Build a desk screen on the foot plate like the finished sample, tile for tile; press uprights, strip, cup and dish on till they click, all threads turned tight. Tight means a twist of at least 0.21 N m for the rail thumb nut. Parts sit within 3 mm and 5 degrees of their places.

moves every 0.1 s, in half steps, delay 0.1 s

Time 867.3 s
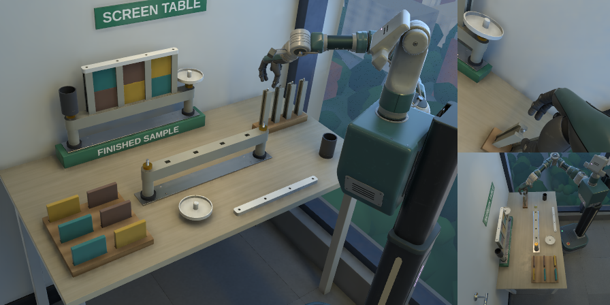C536 R556712664498600503444497583039t515520624i524574625m506574625r490540566l478539560e652656630

R500520497
R498540496500498500500
R498552496
R500554497t500503500i500497500m500498500
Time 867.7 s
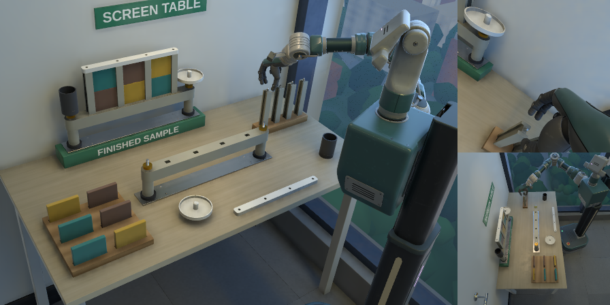C536 R556717664498600503443497582039t515520624i524574625m506574625r490540566l478539560e652657630

R500538497t500504500i500495500m500496500
R500520497i500495500
R500506497t500503500i500495500m500496500
R501504496t500503500i500495500m500496500
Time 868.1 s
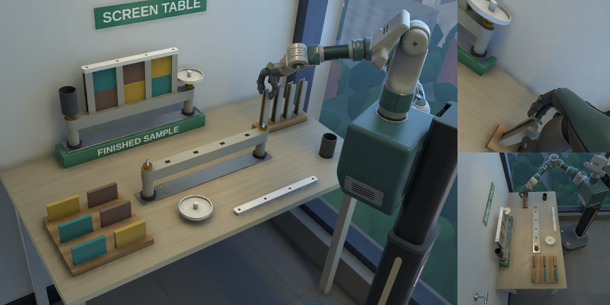C536 R555725664498600503443497582032t515523624i524569625m506570625r490540566l478539560e651660631

Ri500495500m500496500
R500502497t500503500i500495500m500496500
Rt500503500i500495500m500496500
Rt500499501i500500499m500496501
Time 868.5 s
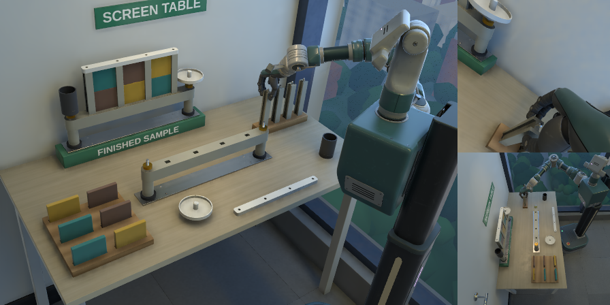C536 R556726664498600503443497582025t515525624i524564626m506566625r490540566l478539560e651660631

Rt500501500i500498499m501500500
Rt501509498i499496499m500499499r500500499l500500499
Rt502516496i499492499m500496498r500500497l501500497
Rt502518495i498491498m499493497
